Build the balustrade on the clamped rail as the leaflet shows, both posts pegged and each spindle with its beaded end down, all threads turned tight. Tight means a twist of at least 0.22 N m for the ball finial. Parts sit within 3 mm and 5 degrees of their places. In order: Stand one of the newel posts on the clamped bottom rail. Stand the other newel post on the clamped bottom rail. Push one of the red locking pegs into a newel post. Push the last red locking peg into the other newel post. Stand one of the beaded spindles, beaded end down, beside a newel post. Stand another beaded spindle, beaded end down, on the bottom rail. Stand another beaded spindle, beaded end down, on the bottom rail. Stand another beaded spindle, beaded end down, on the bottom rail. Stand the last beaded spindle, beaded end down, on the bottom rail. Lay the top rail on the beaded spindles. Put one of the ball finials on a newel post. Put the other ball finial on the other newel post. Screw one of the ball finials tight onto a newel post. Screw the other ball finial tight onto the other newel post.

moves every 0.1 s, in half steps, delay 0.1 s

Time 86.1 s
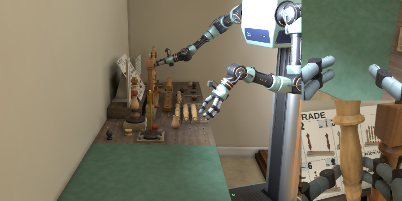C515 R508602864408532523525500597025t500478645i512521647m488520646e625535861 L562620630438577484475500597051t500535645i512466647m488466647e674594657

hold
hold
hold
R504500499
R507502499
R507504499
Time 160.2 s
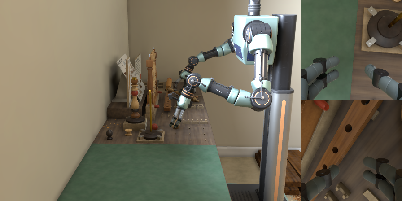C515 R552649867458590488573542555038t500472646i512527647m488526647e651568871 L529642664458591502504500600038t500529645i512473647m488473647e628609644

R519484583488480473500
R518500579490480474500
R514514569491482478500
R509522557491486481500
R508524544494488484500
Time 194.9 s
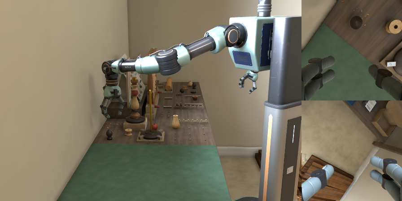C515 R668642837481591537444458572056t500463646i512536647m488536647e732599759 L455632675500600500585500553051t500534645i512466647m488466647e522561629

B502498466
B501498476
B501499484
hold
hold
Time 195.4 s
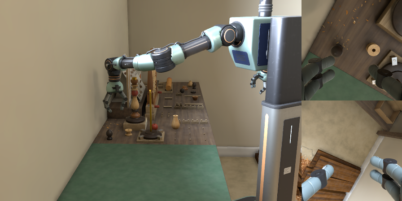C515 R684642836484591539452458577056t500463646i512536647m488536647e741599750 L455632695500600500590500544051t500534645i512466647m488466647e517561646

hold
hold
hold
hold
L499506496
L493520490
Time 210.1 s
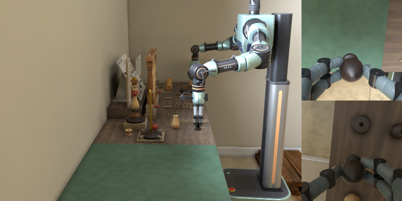C515 R590645949500600501402500482026t500478645i512521646m488522646e665573925 L556632635501600500512500599026t500523645i512480646m488480646e630561660

R473476441499464499500
R471478442499464499500
R470480443500464500500
R470480443500464500500
R474480448499468499500
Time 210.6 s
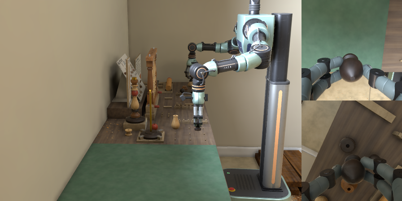C515 R582639933500600501413500450026t500478645i512521646m488522646e660581920 L556632636501600500512500599026t500523644i512479646m488480646e630561660

R477480454500472500500
R485486465499478501500
R491492478500486500500
R498496491500494500500
hold
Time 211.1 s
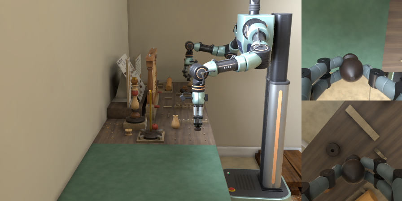C515 R576635922500600500427500431026t500478645i512521646m488522646e654589914 L556632635501600500512499599026t500523644i512479646m488480646e630561660

hold
hold
R501496501 L503494500
R501488501e497492497 L503488500e499492501
R503476500e499480499 L503476500e499482501
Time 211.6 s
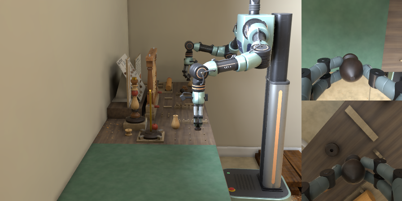C515 R575635922500600500428500431026t500478645i512521646m488522646e654589914 L556631635501600500512499599026t500523644i512479646m488480646e630560660

R503466500e499470499 L504466502e499470501
R503460500e499462499 L504458502e500462500
R501450501e497456500 L503448500e500454500
R501448501e496456501 L501446501e499452499
R503450500e499458501 L503450503e499454499
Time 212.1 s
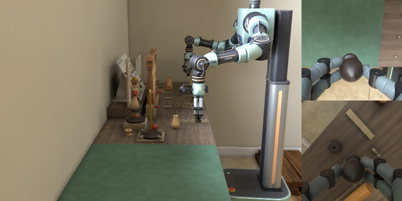C515 R575624922500600500428500431026t500478645i512521646m488522646e654579915 L556620635500600500512500599026t500523644i512479646m488480646e630551660

R503456500e497460500 L503456503e500460500
R503462500e497462497 L503460500e499464501
R503458500e497460497 L503456500e499462501
R503458500e499460499 L503456500e499462501
R501454501e497458500 L503454500e500458500
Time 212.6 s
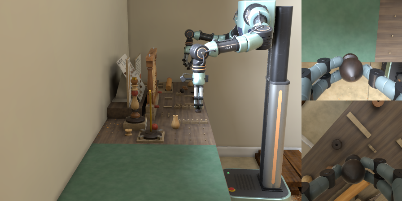C515 R576612922500600500428500431026t500478645i512521646m488522646e654568915 L556609635501600500512499599026t500523644i512479646m488480646e630539660

R501460501e497462497 L504458502e499462501
R503458500e497460497 L503458503e499462501
R503456500e499458499 L503454503e500460500
R503454500e497458500 L503454500e500458500
R503458500e499460499 L503458500e499462501
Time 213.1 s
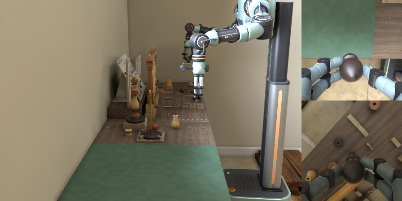C515 R575600922500600500428500431026t500478645i512521646m488522646e653556915 L555597636500600500512500599026t500523644i512479646m488480646e630527659

R503458503e499460499 L504458502e499464501
R503458503e499460499 L504454502e499460501
R503458500e497462497 L503456500e499462501
R503460500e497462497 L503458500e499464501
R503464500e499464496 L504464502e498468504
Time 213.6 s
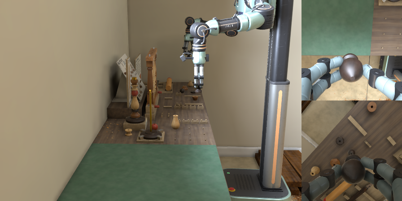C515 R575589922500600500428500431026t500478645i512521646m488522646e654545915 L556586635501600500512500599026t500523644i512479646m488480646e630516660

R503474500e497470494 L504472502e498476504
R503484500e497484494 L503482500
L503492500
hold
hold
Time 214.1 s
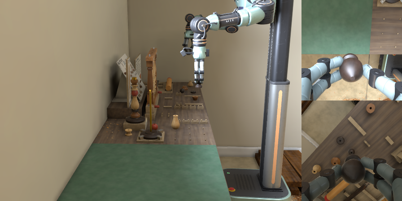C515 R576585922500600500428500431026t500478645i512521646m488522646e654538914 L556582635500600501512499599026t500523644i512479646m488480646e630510660

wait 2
R490496498500496503500 L495496513501498501500
R473494497500490506500 L487496528500494503500
R451488494500484508500 L474496548501490504500
R428482490499478511500 L462494568504488507500
R414476486501474513500 L452490581505486509500
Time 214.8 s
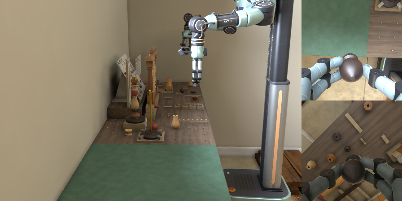C515 R569583921497600500433497426026t500478645i512521646m488522646e648541911 L552581641499600501508499600026t500523644i512479646m488480646e629513661

R409470483504470513500 L449488587504482510500
R406462480504468513500 L448486591504482510500
R410456479504468513500 L448484591505482509500
R415454475505468509500 L448482588507482510500
R415452469505468506500 L448480591507482510500
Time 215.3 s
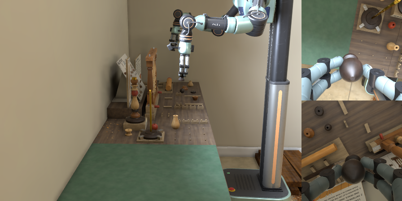C515 R544575917486599499456493410026t500478645i512521646m488522646e626542899 L538579665490599504492495600026t500523644i512479646m488480646e623525668

R420452462506468503500 L449480590505484509500
R424456456507466502500 L449478590507484507500
R427460444507464499500 L449476593507482507500
R436466436506466495500 L451476591507482507500
R445476428506468492500 L453474591507482507500
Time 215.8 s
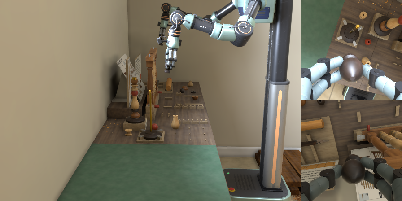C515 R521564906485599499487497401026t500478645i512521646m488522646e602532885 L523573690481598508477488596026t500523644i512479646m488480646e611537684

R457486423506468489500 L456474591505484506500
R468496421503470486500 L458474593504484504500
R475502425503474486500t500523491i500481493m500479493 L459474597506482503500
R487506447502484490500 L460476596506482503500
R495504464500490494500 L463476599506482503500
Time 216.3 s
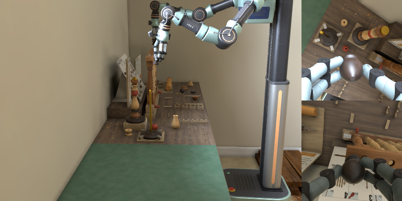C515 R509561885497600500516500401026t500478645i512521646m488522646e588516870 L510567715475596510462481590026t500523644i512479646m488480646e597543706

R501500486 L469476599506482500500
R504498496500498500500 L470476603504480499500
L474480605504480496500
L480482605503480494500
R506496500 L485486606503480492500
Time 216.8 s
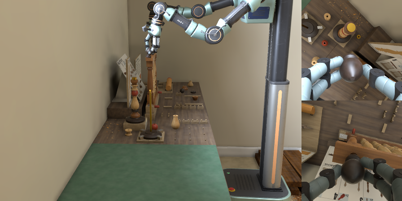C515 R507562880500600500521500402026t500478645i512520646m488522646e586512867 L500562743475596510446478581026t500523644i512479646m488480646e587541731

L491488606501480489500
L498492607499480487500
L505498604499480484500
L511502598499482484500
L515502587498484486500
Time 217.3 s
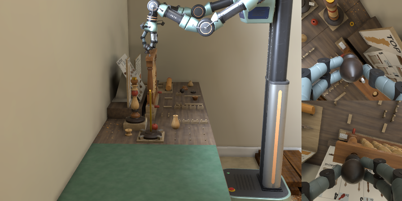C515 R507562881500600500521500402026t500478645i512520646m488522646e586513867 L498560771485599506429485569026t500523644i512479646m488480646e581530754

L513504559498488489500
L511502536498492491500
L508500515
hold
L504498496503500500500
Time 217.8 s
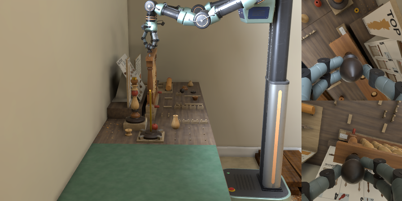C515 R507562881500600500521500402026t500478645i512520646m488522646e586513867 L501561787494600502422494562026t500523644i512479646m488480646e579521763

hold
hold
hold
hold
R507496499 L504498496
R509496498 L505498493
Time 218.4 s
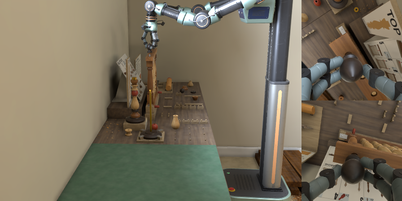C515 R507562881500600500521500402026t500478645i512520646m488522646e586513867 L501561787494600503422493562026t500523644i512479646m488480646e579522762

R507496496
hold
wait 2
L504498499
L504500499
L504504499
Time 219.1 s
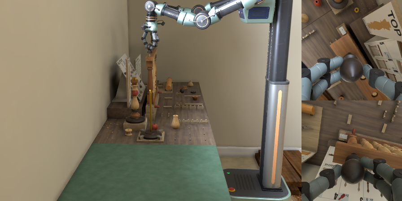C515 R507562881500600500521500402026t500478645i512520646m488522646e586513867 L501562786494600503422493562026t500523644i512479646m488480646e579522762

L503506497
L503508497
L503508497
L504506499
L504506499
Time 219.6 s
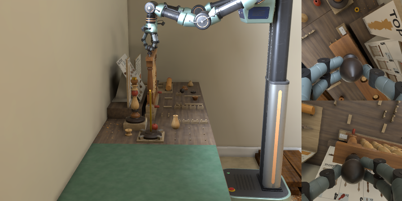C515 R507562881500600500521500402026t500478645i512520646m488522646e586513867 L501564786494600503422493562026t500523644i512479646m488480646e580523762

L504506499
L504506499
hold
hold
L504500499
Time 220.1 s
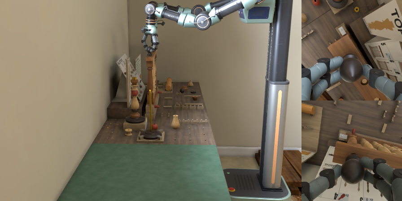C515 R508562880500600500521500402026t500478645i512520646m488522646e586513867 L501566786494600503422493562026t500522644i512479646m488479646e580523762

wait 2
R506500497
R506504497t500524490m500480493
R506508497500502500500
R506508497
R506508497
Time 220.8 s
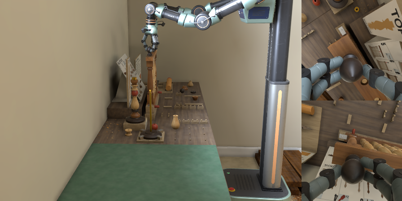C515 R508564880500600500520500402026t500478645i512520646m488522646e586514867 L501566786494600503422493562026t500522644i512479646m488479646e580523762

R504506499
R506506500
R504506499
R504506499
hold
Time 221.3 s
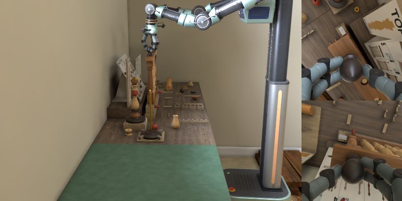C515 R508566880500600500520500402026t500478645i512521646m488522646e587514867 L501566786494600503422493562026t500522644i512479646m488479646e580523762

R506500497
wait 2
Lt500480493i500516495m500516495
Lt500492498i500506499m500506499
Lt500501500i500499500m500499500
Lt500502500i500498500m500498500
Lt500503500i500497500m500497500
Lt500503500i500496500m500496500
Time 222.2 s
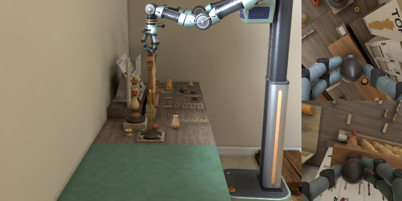C515 R508566880500600500520500402026t500478645i512521646m488522646e587515866 L501566786494600503422493562030t500525645i512477647m488477647e580523762

Lt500507500i500493500m500493500
hold
Lt500503501
Lm500498500
hold
Lm500499500
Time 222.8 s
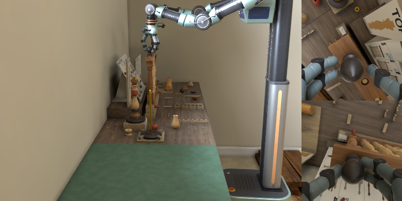C515 R508566880500600500520500402026t500478645i512521646m488522646e587515866 L501566786494600503422493562044t500531646i512470647m488470647e580523762

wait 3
L503498497499500499500
hold
L501498499497498497500
L500496500496498493500
L500496500496500493500
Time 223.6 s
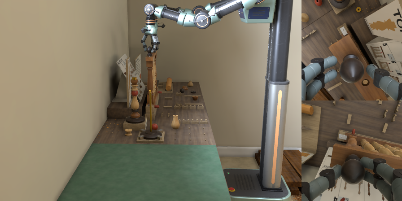C515 R508566880500600500520500402026t500478645i512521646m488522646e587515866 L501566786496600501421496561044t500531646i512470647m488470647e579522762

L501496499497500494500
hold
hold
hold
Lt500496500i500504500m500503500
Lt500494500i500505500m500505500
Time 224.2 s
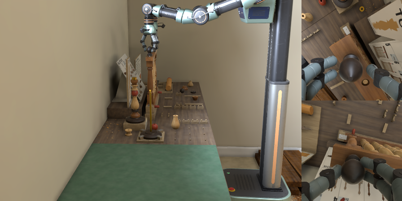C515 R508566880500600500520500402026t500478645i512521646m488522646e587515866 L500566786500600500421500561044t500531646i512470647m488470647e576516762

Li500505500m500505500
Lt500494500i500505500m500505500
Lt500494500i500505500m500505500
Lt500494500i500505500m500505500
Lt500498500i500501500m500501500
Lt500490496i500507498m500507498
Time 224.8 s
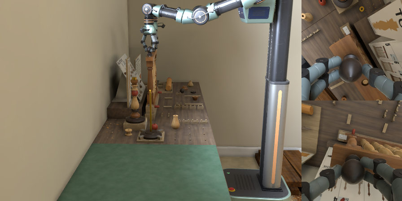C515 R508566880500600500520500402026t500478645i512521646m488522646e587515866 L500566786500600500421500561030t500523646i512476647m488476647e576516762

Lt500480492i500514495m500514495
Lt500473487i500521492m500520492
Lm500520493
Lm500520493
L504498499t500475489
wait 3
R506500500500538500500 L504498499500546500500
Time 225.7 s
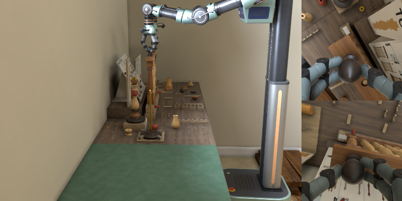C515 R508567880500600500520500402026t500478645i512521646m488521646e587515866 L500566786500600500421500561026t500521645i512478646m488477646e576516762

R506500500500576500500 L506498497500590500500
R506498500500590500500 L506498497500604500500
R506498497500594500500 L506498497500610500500
R506498497500590500500 L504498499500608500500
R507498499500590500500 L506498497499606501500
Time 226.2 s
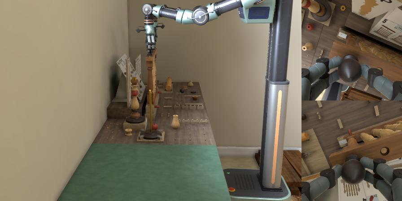C515 R508567880500600500459500409025t500479645i512520646m488521646e587515866 L501566786500600500483500599026t500521645i512478646m488477646e577517762

R506498500500594500500 L506498497500608500500
R504498499500592500500 L504498496500606500500
R504498499500594500500 L504498496500610500500
R504498499500592500500 L504498496500610500500
R506498500500592500500 L504498496500610500500
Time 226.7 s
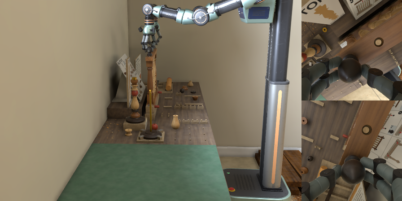C515 R508567880500600500404500472025t500479645i512520646m488521646e587515866 L501566786500600500574500567026t500521645i512478646m488477646e577517762

R506498500500590500500 L504498496501606501500
R504498499500592500500 L503498497500608500500
R504498499500594500500 L503498497500610500500
R504498499500592500500 L503498497500608500500
R504498499500592500500 L503498497500608500500
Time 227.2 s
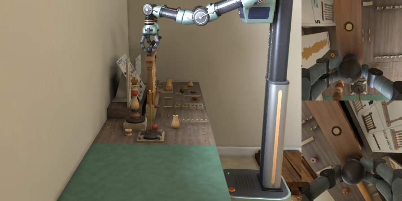C515 R508567880500600500416500555025t500478645i512520646m488521646e587515866 L501566786500600500596500472026t500521645i512478646m488477646e577518762

R504498499500592500500 L503498497500608500500
R504498499500594500500 L503498500500610500500
R504498499501590501500 L503498500500606500500
R504498499501590501500 L504498499500606500500
R504498499499592501500 L504498499500608500500
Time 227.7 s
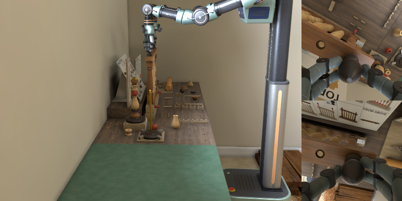C515 R508567880500600500488500599025t500479645i512520646m488521646e587515866 L500566785500600500527500404026t500521645i512478646m488477646e577517762

R504498499499592501500 L504498499500608500500
R506498500500592500500 L504498499500608500500
R506498500500592500500 L504498499500610500500
R504498499500592500500 L503498500500610500500
R504498499500592500500t500518493i500486495m500485495 L506498500500606500500t500482493i500516495m500516495
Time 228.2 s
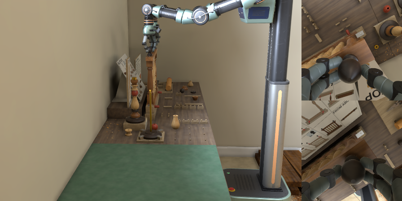C515 R508567880500600500568500574025t500478645i512520646m488521646e587515866 L500566785500600500432500427026t500521645i512478646m488477646e576516761

R504498499500592500500t500506498i500495499m500495499 L506498500500606500500t500494498i500505499m500505499
R506498500500586500500t500499500i500501500m500501500 L506498500500602500500t500501500i500499500m500499500
R506498500500554500500t500498500i500502500m500502500 L504498499500566500500t500502500i500498500m500498500
R506498500500520500500t500497500i500503500m500503500 Lt500502500i500497500m500497500
Rt500497500i500504500m500504500 Lt500503500i500496500m500496500
